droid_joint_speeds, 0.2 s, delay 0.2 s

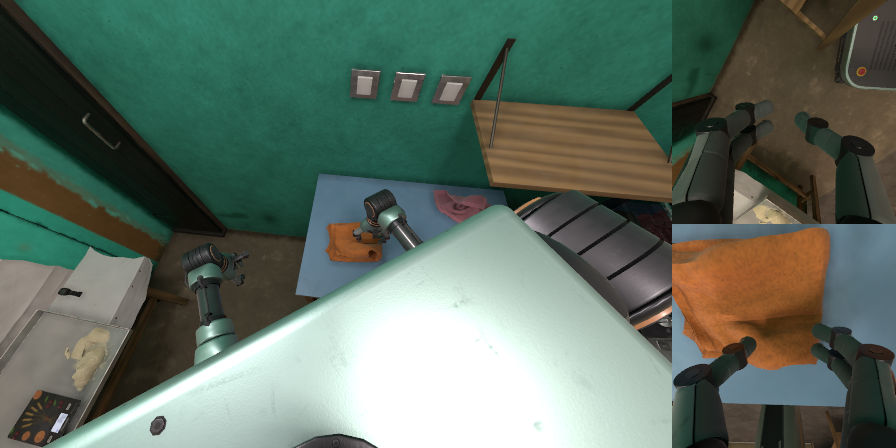R joints -10 13 98 12 -88 120, 361 -307 86, -1 -1 -100, -47 -88 1, 57, tips 0 -38 145, 12 36 147, -12 36 147. L joints 6 -8 79 -2 -76 0, 476 162 70, 14 -9 -99, -99 1 -14, 21, tips 0 20 145, 12 -19 147, -12 -19 147. Torso joints 926. Base. Head -28 62. Camera 110 -31 868, 41 -22 -88, -47 -88 0

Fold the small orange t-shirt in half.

[-0.03, -0.07, -0.09, -0.07, 0.11, -0.02, 0.54, 0.000, 0.000, 0.000, 0.000, 0.000, 0.000, 0.000, 0.000, 0.000, 0.00, 0.00, 0.00, 0.00, 0.00, 0.00, 0.83, 0.000, 0.000, 0.000, 0.000, 0.000, 0.000, 0.000, 0.000, 0.000, 0.000, 0.000, 0.000, 0.00, 0.00, 0.00]
